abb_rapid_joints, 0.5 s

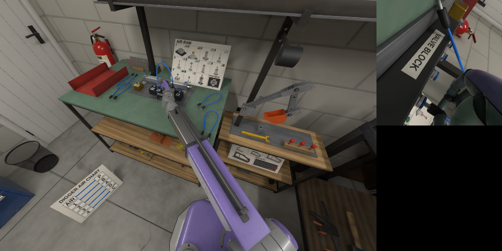R joints -47 92 185 -76 -23 -6, 717 559 911, 97 -20 -12, 21 98 6, 0, tips 17 37 104, 19 59 105, 7 32 70, -8 29 63, -17 31 56. Torso joints 419. Base. Head 20 50. Camera 28 199 1394, 60 22 -77, 34 -94 0
MoveAbsJ [-47.3,92.2,184.7,-76.4,-22.7,-6.4], vmax, fine, tool0;
g_MoveTo 0.0;
Set_thumb [16.8,36.9,103.8];
Set_index [18.8,58.7,104.6];
Set_middle [6.8,32.2,69.9];
Set_ring [-7.6,28.7,63.4];
Set_little [-16.9,30.9,55.8];
Set_torso [418.5];
Set_base [0.0,0.0,0.0];
Set_head [20.1,50.0];

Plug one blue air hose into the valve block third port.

MoveAbsJ [-47.5,92.3,183.2,-73.2,-23.2,-8.5], vmax, fine, tool0;
Set_thumb [20.7,55.9,87.7];
Set_index [23.6,40.0,92.1];
Set_middle [6.8,32.3,70.2];
Set_ring [-7.8,28.9,62.5];
Set_little [-16.2,30.9,56.6];
Set_base [0.2,-0.2,0.0];
